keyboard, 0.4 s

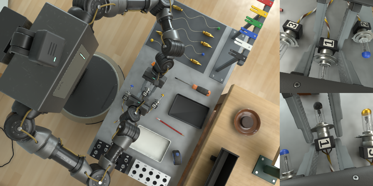R 38 1404 121, 34 75 57, 86 0 -52, 31. L 53 1397 146, -37 71 -60, -85 0 52, 41. Base. Camera 1436, 1 100 9, 100 -1 0

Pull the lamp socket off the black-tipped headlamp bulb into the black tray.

R> r1 x12 L> x15
